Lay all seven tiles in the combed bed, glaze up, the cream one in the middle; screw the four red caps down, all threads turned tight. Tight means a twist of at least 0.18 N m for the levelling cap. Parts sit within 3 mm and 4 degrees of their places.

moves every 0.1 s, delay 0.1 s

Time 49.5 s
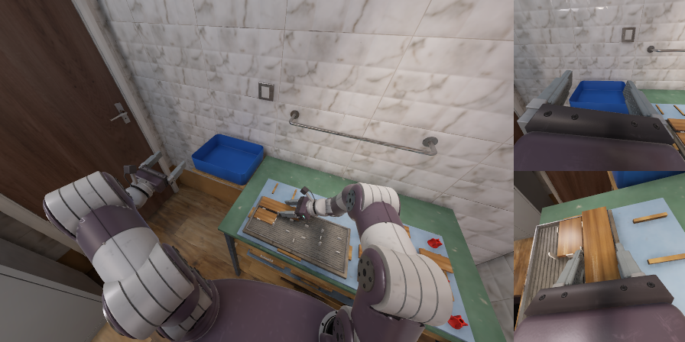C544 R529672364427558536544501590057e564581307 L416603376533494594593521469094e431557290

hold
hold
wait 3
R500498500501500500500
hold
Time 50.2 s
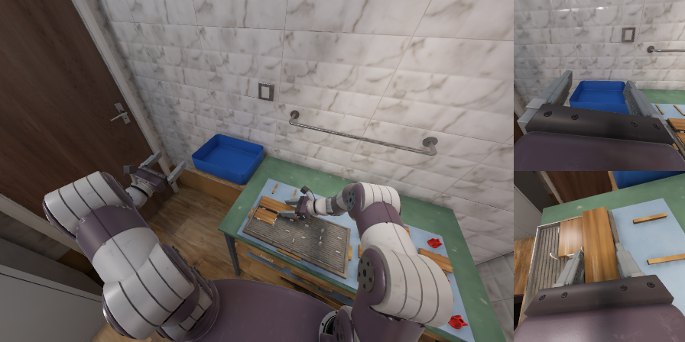C544 R529672364427559535544501590057e564580307 L416603376533493594593521469094e431557290

R500501500501499500500
R500503499
R501504499
R501504499
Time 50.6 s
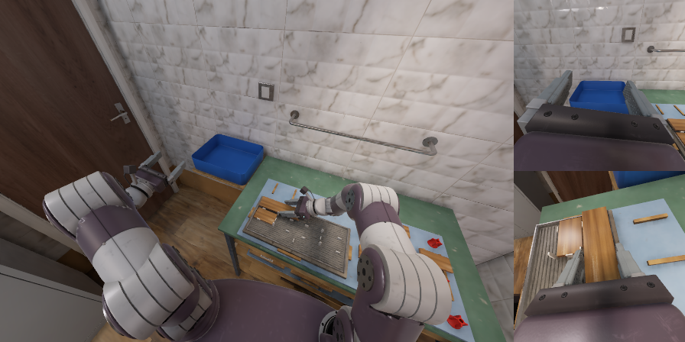C544 R529674365427559535543500590057e564582308 L416603376533494594593521469094e431557290

R501503499
R500502498
hold
hold
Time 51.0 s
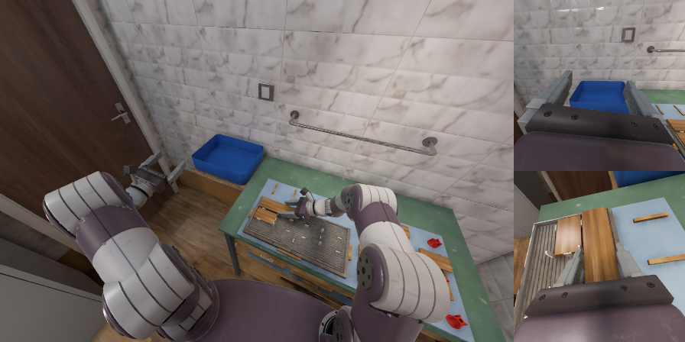C544 R529674365427558536544499590057e564582308 L416603376533493594593521469094e431557291

R501496498
R501491498498501500500
R500491499
R500495498
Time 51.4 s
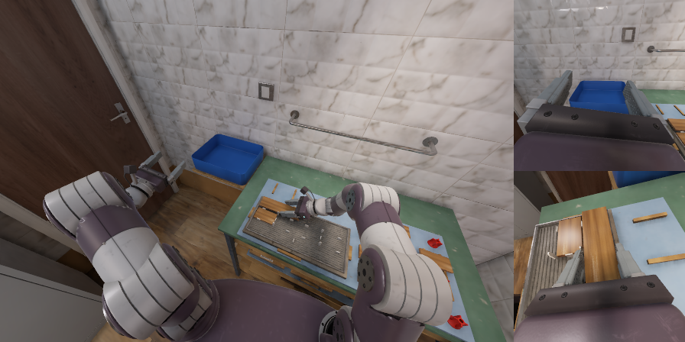C544 R529672365428559535544501590057e564581307 L416603376533494594593521469094e431557290

hold
hold
hold
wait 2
R500499499501499501500
